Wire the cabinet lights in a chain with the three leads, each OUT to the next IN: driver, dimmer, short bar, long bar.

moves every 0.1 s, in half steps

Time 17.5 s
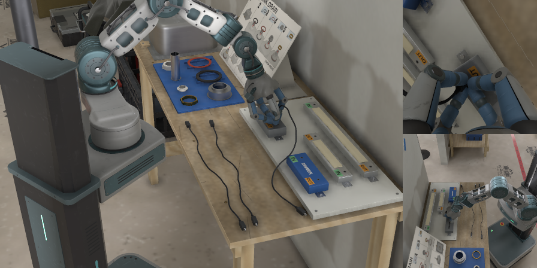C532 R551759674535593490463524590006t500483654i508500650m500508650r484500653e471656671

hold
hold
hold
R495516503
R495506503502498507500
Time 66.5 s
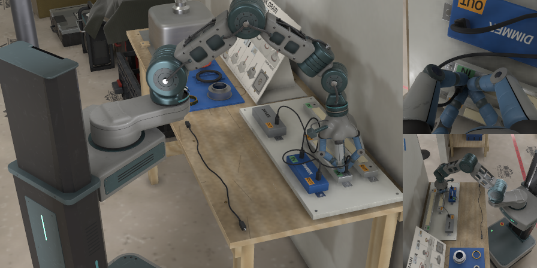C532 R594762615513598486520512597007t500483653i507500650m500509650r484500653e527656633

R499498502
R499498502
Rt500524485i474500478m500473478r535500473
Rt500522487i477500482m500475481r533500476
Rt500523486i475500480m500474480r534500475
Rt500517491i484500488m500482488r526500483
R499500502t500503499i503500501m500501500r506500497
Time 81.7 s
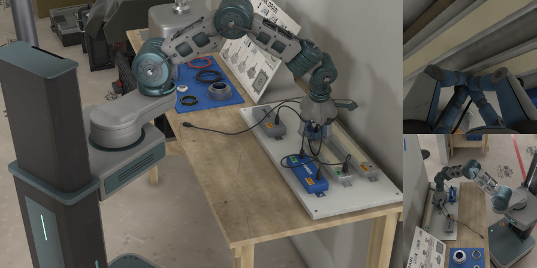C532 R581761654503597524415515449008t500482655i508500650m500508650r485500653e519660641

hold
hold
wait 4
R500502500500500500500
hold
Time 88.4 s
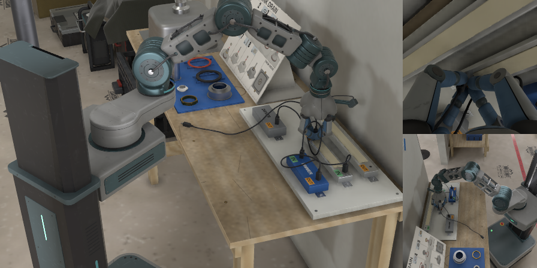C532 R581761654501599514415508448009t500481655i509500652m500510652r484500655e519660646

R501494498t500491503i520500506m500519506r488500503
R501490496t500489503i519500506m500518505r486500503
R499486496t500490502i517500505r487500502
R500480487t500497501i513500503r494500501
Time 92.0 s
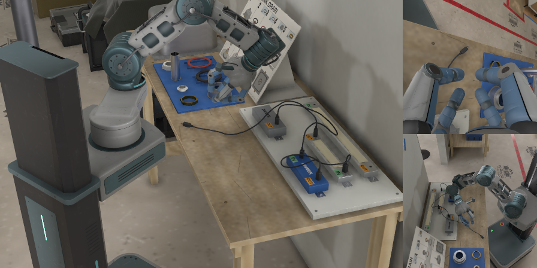C532 R508742686444577532528482594033t500474657i526500657m500526658r474500658e494655654

R451542531550436486500
R456550529548444487500
R460556523541454489500
R472554517525472495500
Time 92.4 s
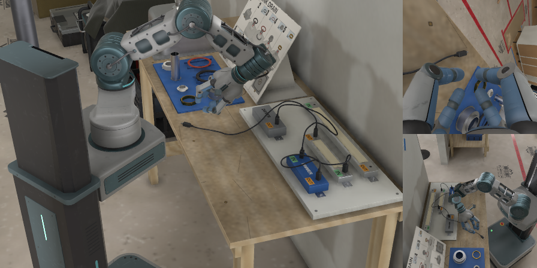C532 R498753692437571533490451587033t500474657i526500657m500526658r474500658e492666656

R484546510
R494526505e491522502
R498508501e492510500
hold
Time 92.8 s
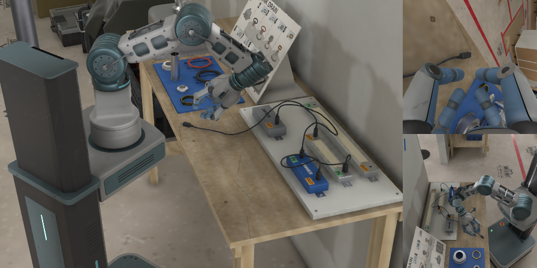C532 R497758693437571532488450586033t500474657i526500657m500526658r474500658e492672657

hold
R482506497501500502500
R464510493505500506500
R452516492507500512500
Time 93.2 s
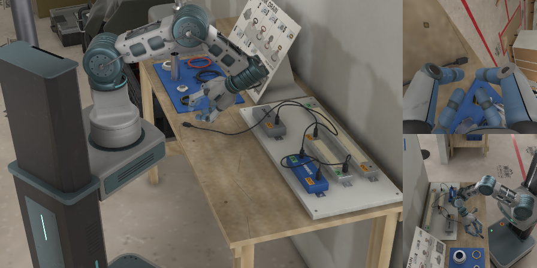C532 R492759692435568534490448585033t500474657i526500657m500526658r474500658e490672656

R450522491507500517500
R460530494506500514500
R472534496504500507500
R484532497
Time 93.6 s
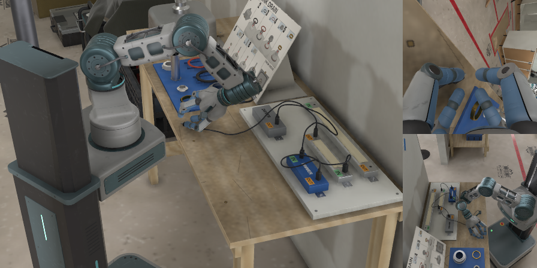C532 R484766691429561537495444582033t500474657i526500657m500526658r474500658e490678654

R494524500501500502500
R500514500
hold
Rt500497501
Rr496500501
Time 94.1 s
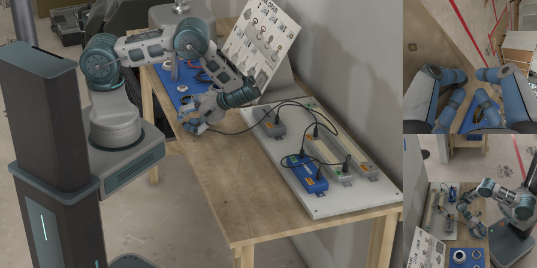C532 R484768691429560537495443582030t500477656i526500657m500526658r476500656e490680654

Rt500497501i499500500m500499500r498500501
R502508501t500506498i487500495m500487495r510500496
R504510499t500515493i474500486m500473486r523500488
R504508501t500524486i461500473m500461473r537500475
Rt500528481i463500468m500462467r542500465
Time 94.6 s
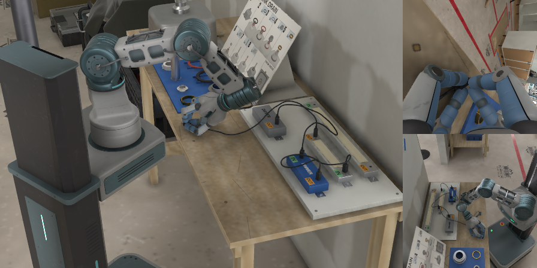C532 R484769691429560537495443582007t500482654i509500650m500509650r483500654e491681654

Ri469500473m500469473
Rt500526482i470500474r540500466
hold
R502498501
R506486502499500496500
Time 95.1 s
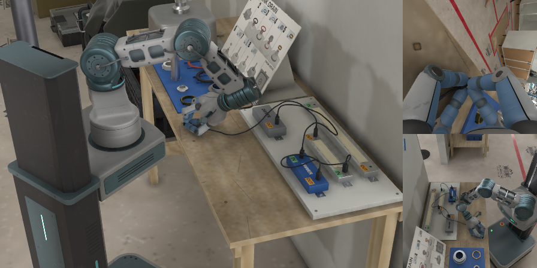C532 R485768691429560537495443582006t500483653i508500649m500508650r484500654e491681654

R512470502500498494500t500524484i472500476m500472476r538500469
R526458504501498484500t500519488i478500483m500478483r532500477
R544456507501500475500t500514492i484500489m500484489r525500483
R555458510501498469500t500509496i491500495m500491495r518500490
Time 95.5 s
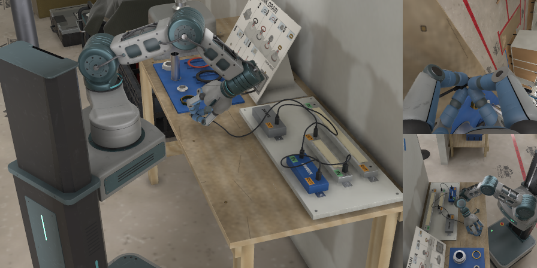C532 R492760692438570537486445582007t500482654i509500650m500509650r483500654e487673654

R565462513502496465500t500509496i492500496m500492495r517500491
R573466516501496463500
R573468514501496463500e470482508
R575472514499496462500t500512494i489500493m500489493r520500488e474492509
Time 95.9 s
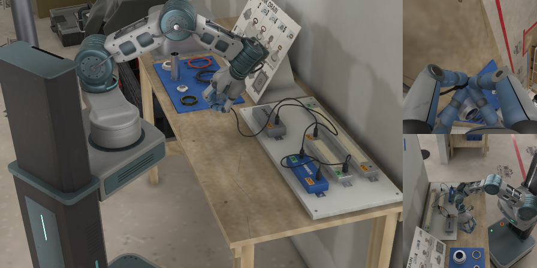C532 R508753695458584535469450581009t500482654i510500651m500509651r483500654e481667657

R577476515498496464500e477500508
R578478517496496463500e478500512
R579482515494496463500t500515492i484500489m500484489r525500484e479504515
R578484517494494463500t500518489i480500485m500479485r529500480e477512514
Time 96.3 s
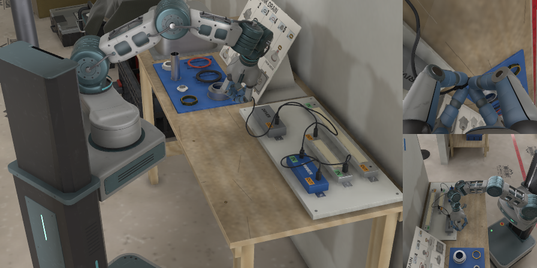C532 R525749698481593531454463581008t500482654i509500650m500509651r483500654e477668659

R579484515494494463500t500521487i476500481m500476481r533500475e479518513
R579488515493494462500t500524484i472500477m500472476r537500470e483526516
R581490516491494462500t500527482i469500473m500469472r540500466e486536519
R580492518491494462500e485540521
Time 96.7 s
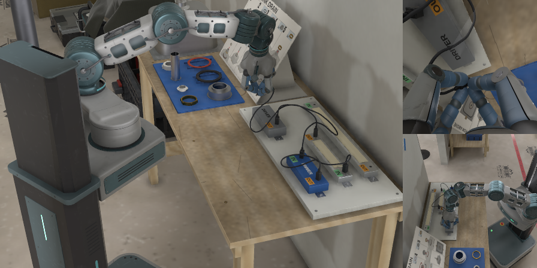C532 R543746701505597526442482580006t500483653i508500650m500508650r484500654e475673663

R579494515490494464500t500526482
R579496515488494463500
R578498517488494463500
R576500517486494464500
